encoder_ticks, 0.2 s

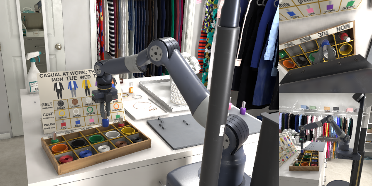R joints -28 54 52 0 74 19, 585 273 1025, 0 -1 -100, 15 -99 1, 16. Torso joints 580. Base. Camera -624 626 1592, 86 -37 -34, -39 -92 3
1734,2665,2641,2043,2891,2265,16,580,0,0,2048

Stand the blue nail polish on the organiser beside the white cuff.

1735,2661,2647,2043,2889,2263,0,580,0,0,2048
